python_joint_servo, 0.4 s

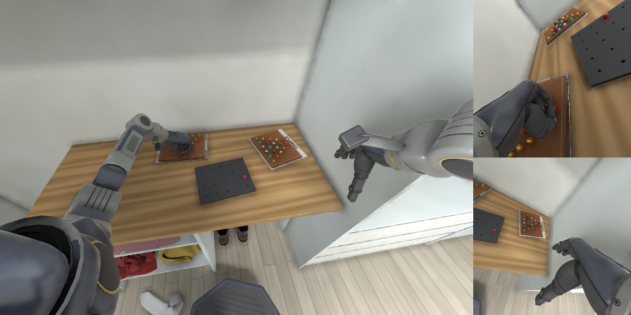R joints 58 94 -56 127 79 -100 64, 386 -183 297, 0 1 -100, 100 2 0, 96, tips 15 -12 123, 21 106 124, 4 106 125, -13 107 122, -28 104 102. L joints 47 57 -52 46 75 -70 -65, 605 357 21, 3 -1 -100, -70 72 -2, 0, tips 17 -42 102, 20 -53 104, 7 -44 66, -9 -40 59, -21 -40 54. Torso joints 561. Base. Camera 104 12 620, 65 13 -75, 19 -98 0
right.servo_j([1.008, 1.640, -0.977, 2.220, 1.383, -1.749, 1.120])
right.gripper.move(0.096)
right.move_thumb(0.015, -0.012, 0.123)
right.move_index(0.021, 0.106, 0.124)
right.move_middle(0.004, 0.106, 0.125)
right.move_ring(-0.013, 0.107, 0.122)
right.move_little(-0.028, 0.104, 0.102)
left.servo_j([0.816, 1.002, -0.905, 0.796, 1.315, -1.227, -1.133])
left.gripper.move(0.000)
left.move_thumb(0.017, -0.042, 0.102)
left.move_index(0.020, -0.053, 0.104)
left.move_middle(0.007, -0.044, 0.066)
left.move_ring(-0.009, -0.040, 0.059)
left.move_little(-0.021, -0.040, 0.054)
torso.move(0.561)
base.move(0.000, 0.000, 0.000)

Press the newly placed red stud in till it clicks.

right.servo_j([1.008, 1.645, -0.969, 2.218, 1.391, -1.753, 1.119])
left.servo_j([0.826, 1.021, -0.945, 0.825, 1.321, -1.245, -1.084])
left.gripper.move(0.001)
left.move_thumb(0.018, -0.032, 0.106)
left.move_index(0.018, -0.062, 0.107)
left.move_middle(0.006, -0.045, 0.070)
left.move_ring(-0.010, -0.040, 0.064)
left.move_little(-0.021, -0.040, 0.056)
torso.move(0.560)
